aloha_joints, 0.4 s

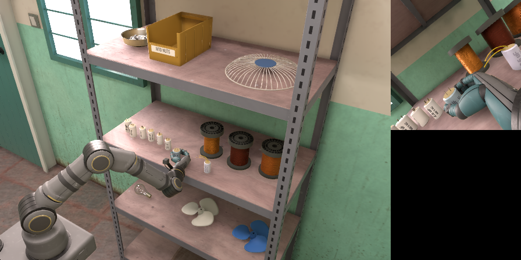R joints 29 49 -8 89 117 68 -52, 621 -151 35, 51 86 -8, 86 -51 -1, 24, tips 14 20 104, 18 56 105, 3 57 105. Torso joints 525. Camera -337 -843 937, 71 44 -55, 53 -85 0
[0.504, 0.855, -0.134, 1.547, 2.039, 1.193, -0.911, 0.30, 0.014, 0.020, 0.104, 0.018, 0.056, 0.105, 0.003, 0.057, 0.105, 0.525]

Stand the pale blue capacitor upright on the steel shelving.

[0.506, 0.857, -0.135, 1.545, 2.038, 1.195, -0.910, 0.34, 0.014, 0.018, 0.104, 0.018, 0.059, 0.105, 0.003, 0.060, 0.105, 0.525]
